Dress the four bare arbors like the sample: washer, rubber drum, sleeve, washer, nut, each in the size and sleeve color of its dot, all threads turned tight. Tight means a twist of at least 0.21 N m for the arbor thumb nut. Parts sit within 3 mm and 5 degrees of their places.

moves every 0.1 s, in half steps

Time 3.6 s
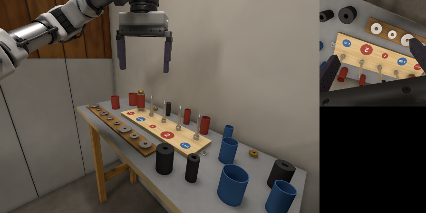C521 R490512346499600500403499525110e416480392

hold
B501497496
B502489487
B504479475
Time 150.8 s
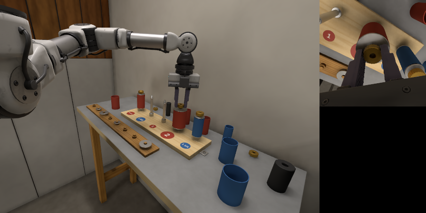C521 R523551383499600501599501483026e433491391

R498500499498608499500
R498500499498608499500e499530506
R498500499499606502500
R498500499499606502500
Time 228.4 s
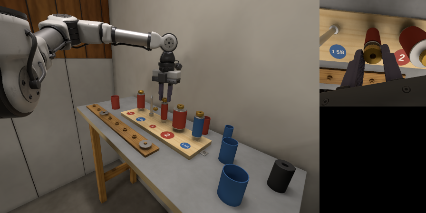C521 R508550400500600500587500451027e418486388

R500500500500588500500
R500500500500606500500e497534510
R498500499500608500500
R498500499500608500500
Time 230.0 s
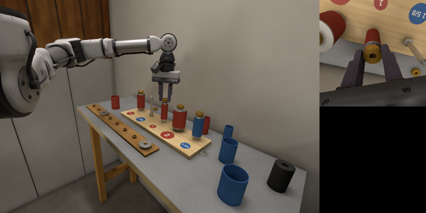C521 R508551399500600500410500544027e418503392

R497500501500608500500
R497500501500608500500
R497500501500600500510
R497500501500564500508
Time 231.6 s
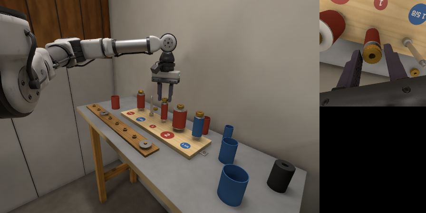C521 R508551400500600500403500524035e418502392

R500500500500392500500
R500500500498394499500
R500500500498394499500e496492498
R500500500500394500500
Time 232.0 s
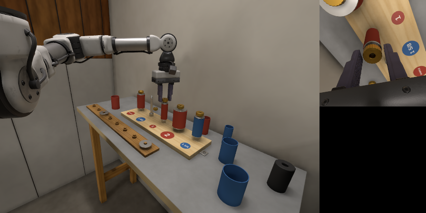C521 R508551400500600500415500448035e418499391

R500500500500394500500
R500500500500394500500
R500500500500392500500
R500500500500392500500
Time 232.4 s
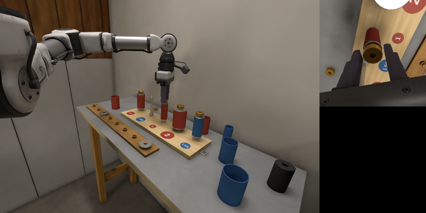C521 R508551400500600500476500403035e418495391

R500500500500394500500
R500500500500394500500
R500500500500394500500
R500500500500394500500
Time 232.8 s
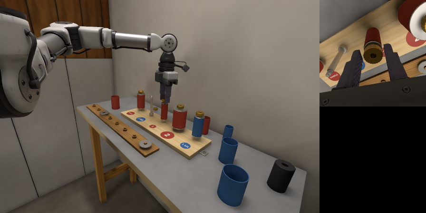C521 R508551400499600500552501415035e418490389

R500500500500394500500
R500500500500392500500
R500498500500392500500
R500500500500394500500e498498499
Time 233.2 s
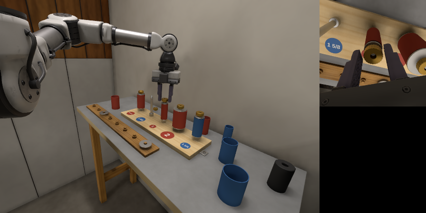C521 R508551400499600500597501477035e419484388

R500500500500394500500e498512504
R500502500500394500500
R500498500500394500500e500498500
R501498498500394500500e498508504
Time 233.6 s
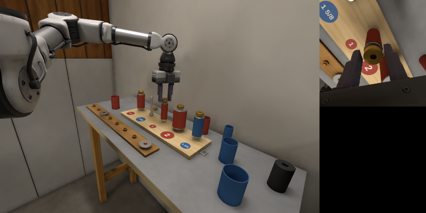C521 R508551400499600500586501552035e419485388

R500502500500400500500
R500502500500436500500
R500498500500476500500
hold
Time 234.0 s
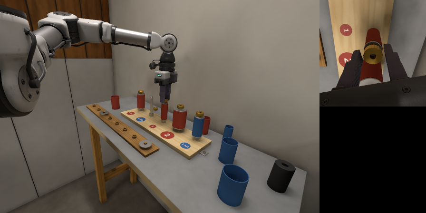C521 R508551400499600499552501586035e419484388

R500500500500500500487
hold
hold
hold
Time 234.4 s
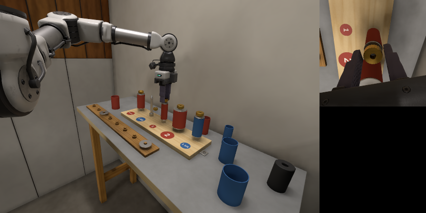C521 R508551400499600500552501586028e419484388

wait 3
R500500500500500500494
hold
hold
R500500500500544500500
R500500500500588500500
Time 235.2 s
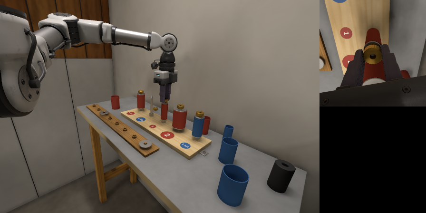C521 R508551400499600500569501573027e419485388

R500500500500606500500
R500500500500606500500
R498500499500606500500e498532508
R498500499500606500500
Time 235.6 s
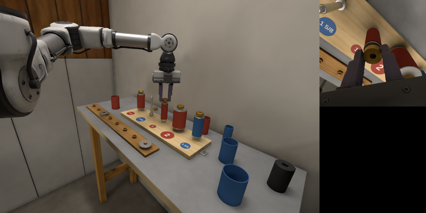C521 R508551400499600500600501503027e418491390

R498500499500606500500
R498500499500602500500
R498500499500578500500
R498500499500552500500
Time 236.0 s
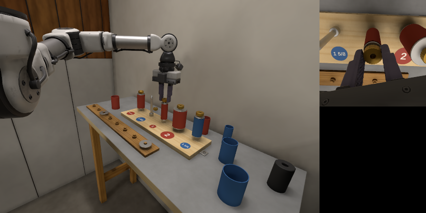C521 R508551400499600500582500443027e418495391

R498500499500538500500
R498500499500534500500
R498500499500534500500
R497500501500540500500
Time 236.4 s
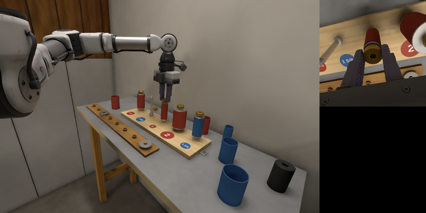C521 R508551400500600500564500423027e418496391

R497500501500564500500
R497500501500590500500
R497500501500604500500
R497502501502606501500
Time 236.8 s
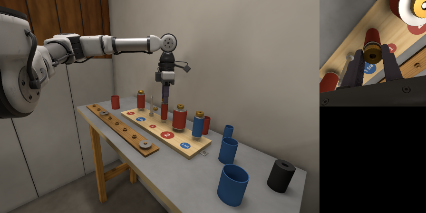C521 R508551399500600500503500400027e418499391

R497502501502606501500
R497502501502606501500
R497502501500606500500e501518503
R497502501500606500500
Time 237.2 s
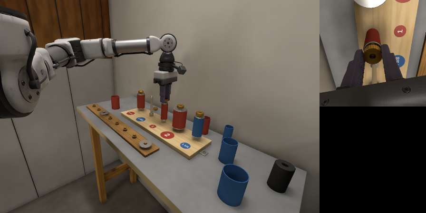C521 R508551399500600500432500427027e418502392

R497502501502606501500
R497502501502606501500
R497502501502608501500
R497502501500608500500e505520503
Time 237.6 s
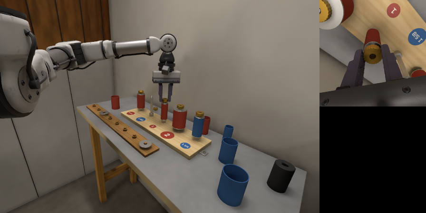C521 R508551399500600500400500496027e418505392

R497502501500606500500
R497502501502606501500
R499502502502606501500e496484498
R499502502500606500500e499474497
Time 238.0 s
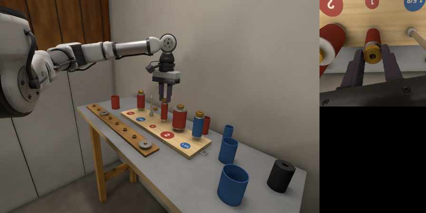C521 R508551399500600499426501568027e418507392

R497502501500606500500
R497502501502600501510
R497502501502564501508
hold
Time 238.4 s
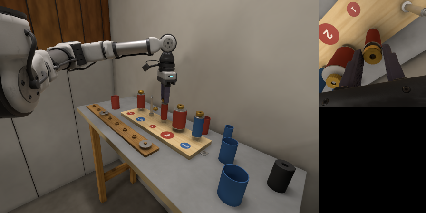C521 R508551400500600500475500597037e418506392

R500500500500504500500
R502500501500492500500
R502500501500456500500
R500500500500416500500
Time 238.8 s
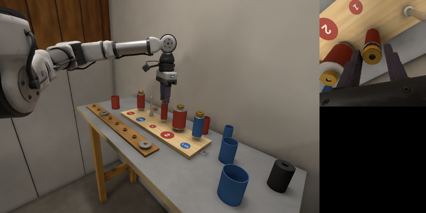C521 R508551400500600500455500589035e418505392

R500498500500398500500
R500500500500394500500
R500500500500394500500
R500500500498394499500
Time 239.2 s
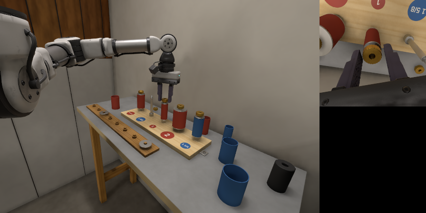C521 R508551400500600500405500532035e418502392

R500500500498392499500
R500500500500392500500e501488498
R500500500500394500500
R500500500500394500500
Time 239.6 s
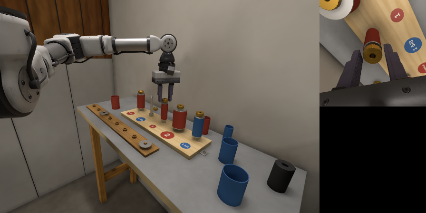C521 R508551400500600500410500456035e418499391

R500500500498394499500
R500500500500394500500
R500500500500392500500
R501500498500392500500
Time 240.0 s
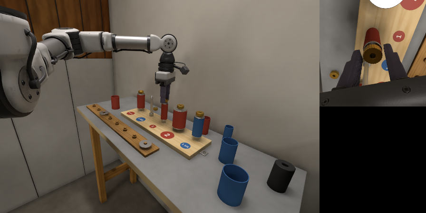C521 R508551400500600500468500405035e418495391

R500500500500394500500
R500500500500394500500
R500500500500394500500
R500500500501394498500
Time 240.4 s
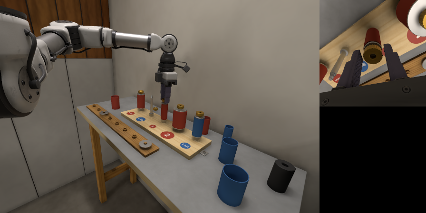C521 R508551400499600500535500406035e418490389

R500500500500394500500
R500500500500394500500
R500500500500394500500
R498500499500392500500e498498499
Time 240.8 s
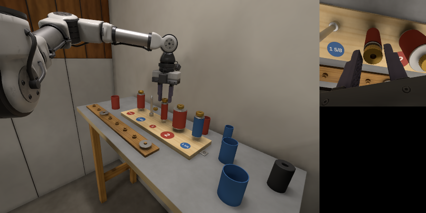C521 R508551400499600500595501468035e419484388

R500498500500392500500e496514505
R500500500500394500500
R500500500500394500500e500500500
R500500500500394500500e499506502
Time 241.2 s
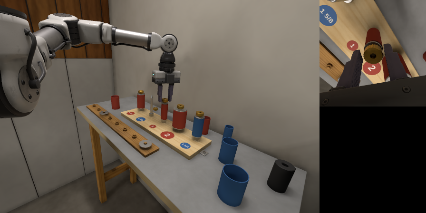C521 R508551399499600500590501544035e419485388

R500500500500394500500
R500500500500400500500
R500500500500436500500
R500500500500476500500
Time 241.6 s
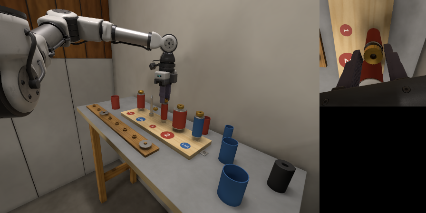C521 R508551399499600499552501585035e419483387

hold
R500500500500500500487
R500500500
hold
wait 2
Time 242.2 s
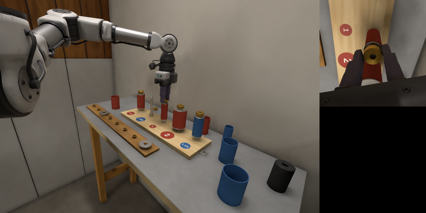C521 R508551400499600499551501586028e419483387

hold
hold
R500500500500500500494
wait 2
R500500500500544500500
R500500500500588500500
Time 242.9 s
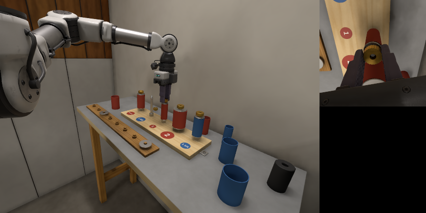C521 R508551400499600500568501573027e419483387

R500500500500606500500
R500500500500606500500e497532510
R500500500500606500500
R498500499500606500500
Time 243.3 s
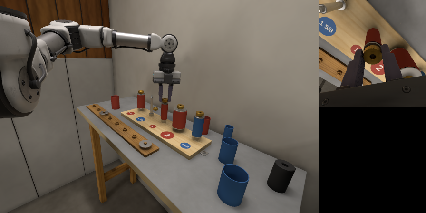C521 R508551400499600500600501504027e418490389

R498500499500606500500
R498500499500606500500
R498500499500608500500
R498500499500608500500
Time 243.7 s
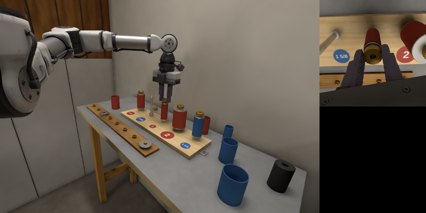C521 R508551400499600500574501432027e418494390

R498500499500606500500
R498500499500606500500
R498500499500606500500
R497500501500606500500e500524504
